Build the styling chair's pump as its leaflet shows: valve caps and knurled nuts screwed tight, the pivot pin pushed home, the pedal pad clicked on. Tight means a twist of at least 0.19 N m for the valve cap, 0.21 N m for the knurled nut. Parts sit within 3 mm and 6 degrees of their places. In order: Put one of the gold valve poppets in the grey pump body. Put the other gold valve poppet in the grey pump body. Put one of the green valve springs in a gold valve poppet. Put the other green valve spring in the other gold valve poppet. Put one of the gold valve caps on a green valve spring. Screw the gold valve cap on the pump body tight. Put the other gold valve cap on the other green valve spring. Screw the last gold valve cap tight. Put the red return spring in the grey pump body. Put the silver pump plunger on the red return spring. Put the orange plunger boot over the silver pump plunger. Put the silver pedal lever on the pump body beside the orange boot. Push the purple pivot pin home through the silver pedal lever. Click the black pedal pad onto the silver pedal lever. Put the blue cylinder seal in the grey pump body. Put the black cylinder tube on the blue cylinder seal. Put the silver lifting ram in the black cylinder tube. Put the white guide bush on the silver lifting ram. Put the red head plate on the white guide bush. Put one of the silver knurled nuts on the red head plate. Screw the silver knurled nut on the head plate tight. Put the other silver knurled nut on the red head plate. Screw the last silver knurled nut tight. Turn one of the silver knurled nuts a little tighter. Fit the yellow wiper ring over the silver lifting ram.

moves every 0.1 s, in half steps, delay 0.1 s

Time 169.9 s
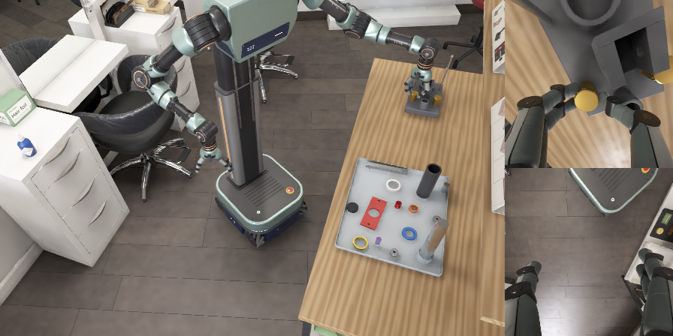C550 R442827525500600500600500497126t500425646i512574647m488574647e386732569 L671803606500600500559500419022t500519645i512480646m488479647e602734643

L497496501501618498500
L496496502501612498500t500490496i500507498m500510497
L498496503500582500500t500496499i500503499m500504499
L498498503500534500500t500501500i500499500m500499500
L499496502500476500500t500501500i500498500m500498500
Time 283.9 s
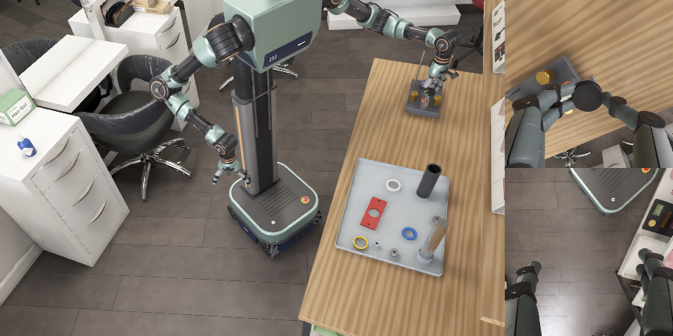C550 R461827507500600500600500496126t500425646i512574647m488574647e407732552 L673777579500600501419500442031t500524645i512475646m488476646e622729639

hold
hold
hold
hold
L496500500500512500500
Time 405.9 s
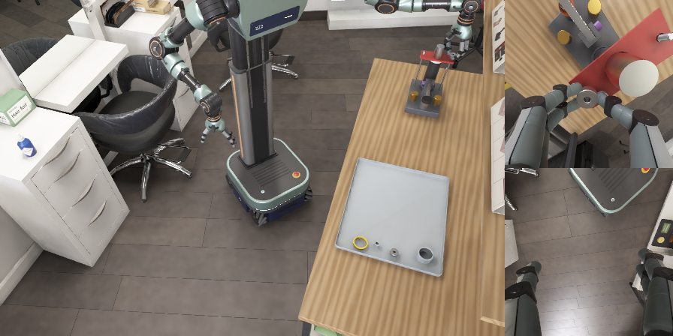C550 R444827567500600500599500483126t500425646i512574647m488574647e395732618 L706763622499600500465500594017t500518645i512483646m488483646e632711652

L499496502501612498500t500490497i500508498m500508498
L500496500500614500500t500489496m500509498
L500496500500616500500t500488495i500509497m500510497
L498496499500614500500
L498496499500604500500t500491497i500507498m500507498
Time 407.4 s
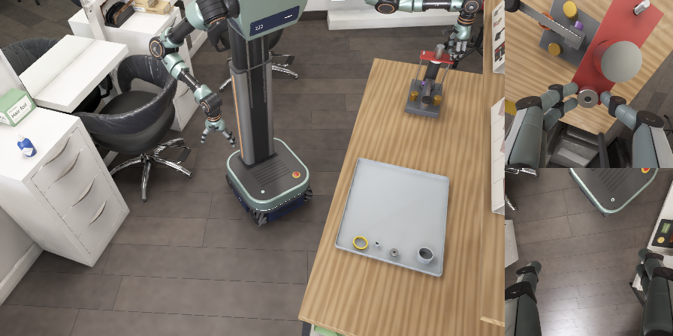C550 R444827567500600500599500483126t500425646i512574647m488574647e395732618 L706763622499600500482500598028t500523645i512478647m488478647e632711651

L497498501500416500500t500495500i500505500m500505500
L497498501500460500500t500495500i500505500m500501500
L497498501501520498500t500497499i500503499m500503499
L498498503500574500500t500492497i500506498m500506498
L501498503500604500500t500492496i500506497m500507497
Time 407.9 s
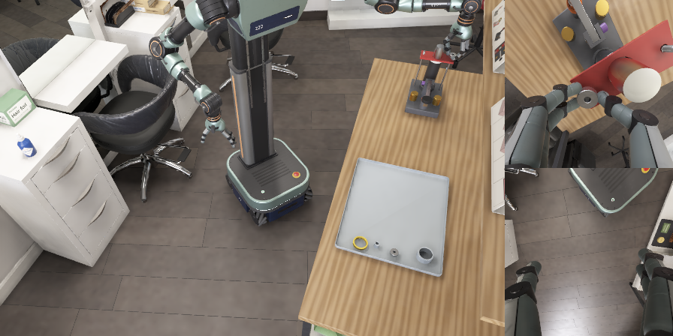C550 R444827567500600500599500483126t500425646i512574647m488574647e395732618 L705763622500600500452500588019t500519646i512483647m488482647e632711652

L499496502500612500500t500492496i500507497m500507497
L499496502500614500500t500492497
L499496502500612500500t500491497m500507498
L500496500500612500500t500489496i500508497m500509497
L498496499500614500500
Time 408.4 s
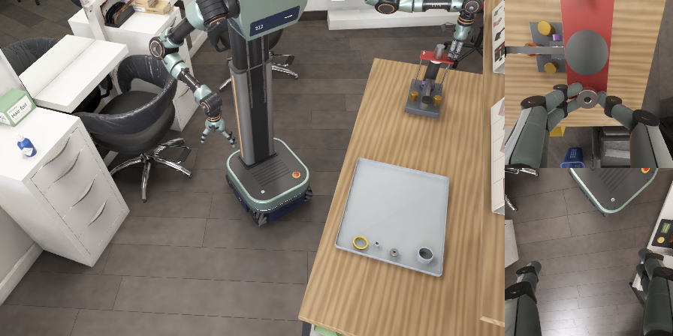C550 R444827567500600500599500483126t500425646i512574647m488574647e395732618 L706763622500600500551500586017t500518645i512484646m488483646e632711651

L498496499500600500500t500493497i500505498m500506498
L498496499500558500500t500498500i500501500m500501500
L497496501500504500500t500501500i500499500m500499500
L497496501498446499500t500503500i500498500m500497500
L496496502499406497500t500504500i500496500m500496500
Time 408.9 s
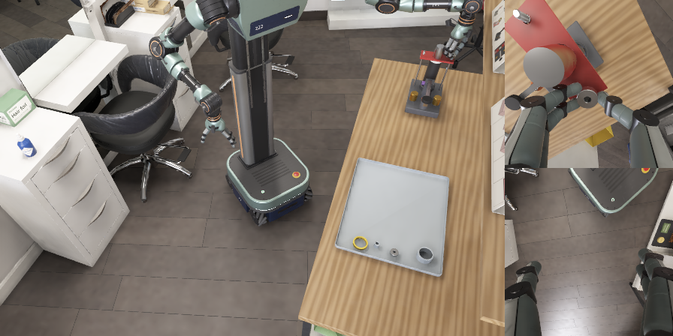C550 R444827567500600500599500483126t500425646i512574647m488574647e395732618 L706763622500600500585500553020t500519645i512482646m488481646e632710650

L496496502500390500500
L495498501500386500500t500502500i500497500
L495498501500386500500t500502500
L495498501500386500500t500497500i500503500m500503500
L496496502500388500500t500496500i500505500m500505500
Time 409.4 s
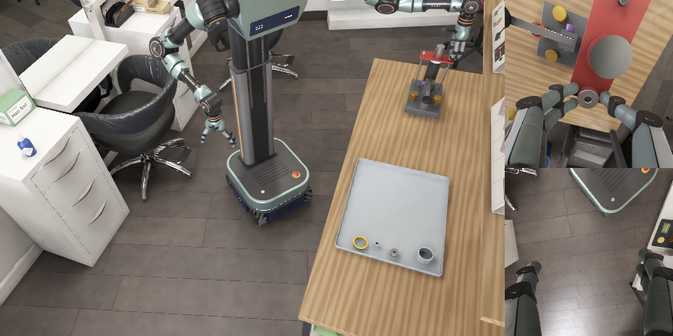C550 R444827567500600500599500483126t500425646i512574647m488574647e395732618 L706763622500600500499500600028t500523645i512478646m488478646e632711651

L496496502500392500500
L496498500498426499500t500495500i500505500m500501500
L497498501498468499500t500499500i500501500m500501500
Lt500495498i500503499m500505499
Lt500491496i500507497m500509497
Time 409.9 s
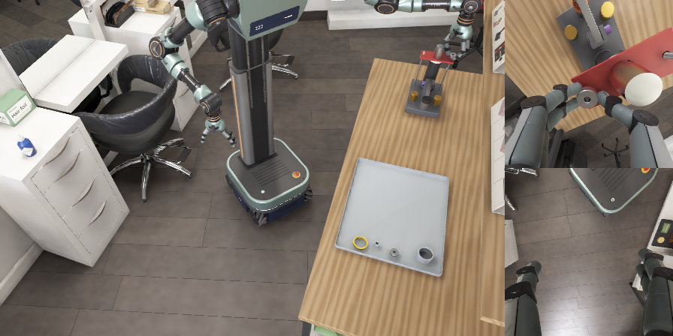C550 R444827567500600500599500483126t500425646i512574647m488574647e395732618 L705763622500600500439500579020t500519646i512483647m488481647e632711652

L499498502500504500500t500492497i500506498m500508498
L499498502500538500500t500492497i500507498
L499496502500582500500t500491497m500507498
L499496502500606500500
L499498502501612498500i500507498
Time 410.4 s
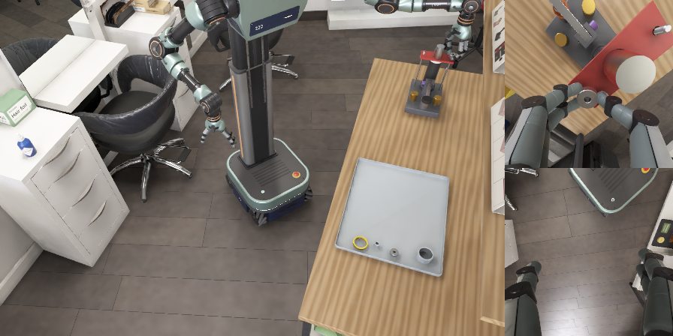C550 R444827567500600500599500483126t500425646i512574647m488574647e395732618 L706763622499600500474500597017t500518645i512484646m488482646e632711652

L499498502501612498500t500489496i500508497m500509497
L500496500500612500500t500488496i500509497
L500498500500614500500m500510497
L498498499500612500500
L498496499500592500500t500493497i500505498m500505498
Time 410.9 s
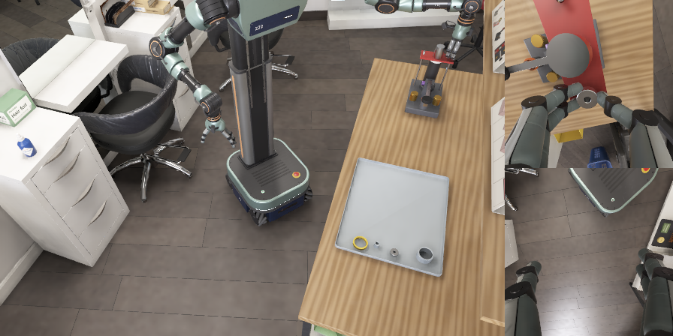C550 R444827567500600500599500483126t500425646i512574647m488574647e395732618 L706763622500600500571500571017t500518645i512484646m488483646e632711651

L498498499500546500500t500499500i500501500m500501500
L497498501500494500500t500501500i500498500m500498500
L497496501500436500500t500503500i500497500m500497500
L497498501500402500500t500504500i500496500m500496500
L496498502500388500500t500504500i500495500m500496500
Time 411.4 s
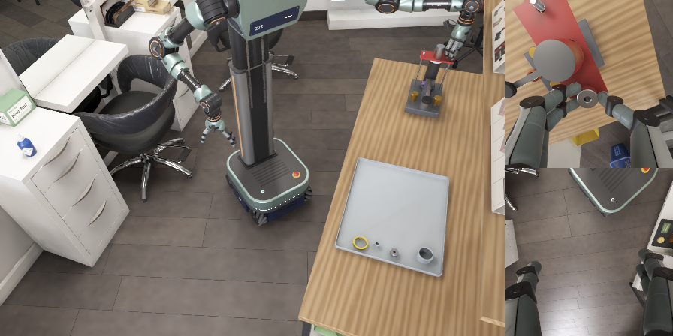C550 R444827567500600500599500483126t500425646i512574647m488574647e395732618 L706763622500600500570500571022t500521645i512481647m488480647e632710651

L496498502500388500500t500504500i500496500
L496496502500386500500t500502500
L495496501500388500500t500495500i500505500m500505500
L495496501500388500500t500495500i500505500
L495498501500394500500t500495500i500505500m500505500
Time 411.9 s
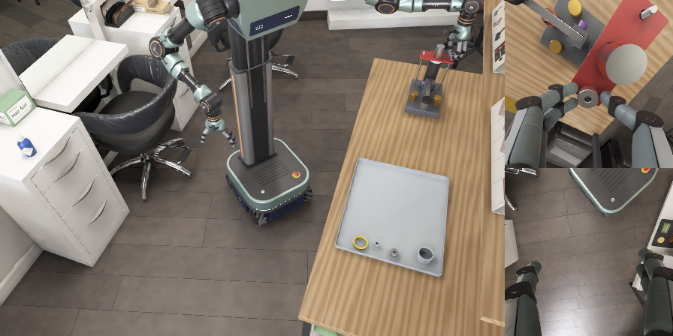C550 R444827567500600500599500483126t500425646i512574647m488574647e395732618 L706763622499600500474500597026t500522646i512479647m488479647e632711651

L497498501500432500500t500495500i500505500m500501500
L497498501501480498500t500498499i500501499m500503499
L499498502501542498500t500493497i500505498m500506498
L498498503500588500500t500489495i500508497m500510497
L499496502499610502500t500490496m500508497
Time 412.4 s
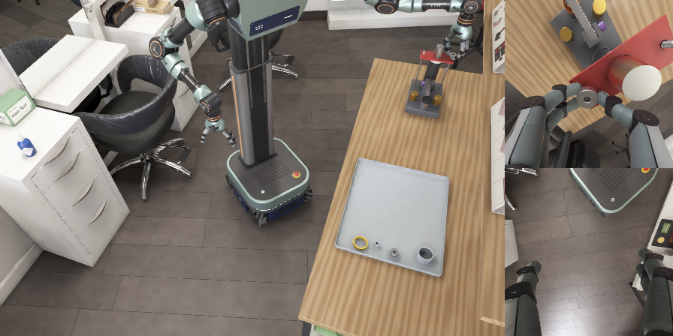C550 R444827567500600500599500483126t500425646i512574647m488574647e395732618 L706763622500600501458499591018t500518645i512482646m488482646e632711652

L499496502500612500500t500491497i500507498
L500496500500612500500m500508497
L500496500500614500500m500507498
L498496499500612500500t500490496i500508497m500508497
L498496499500612500500
